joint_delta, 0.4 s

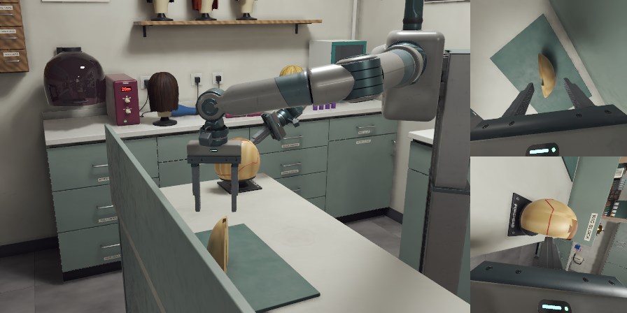R joints 69 37 -100 113 11 -32 -24, 637 17 153, 55 67 -50, 32 38 87, 0. L joints 98 81 -110 72 -85 79 97, 495 746 192, 0 0 -100, 96 28 0, 79. Torso joints 844. Base. Camera 94 1742 635, 32 -91 -28, -94 -33 -1

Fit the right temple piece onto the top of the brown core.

L477495494495507472499500 B500500500
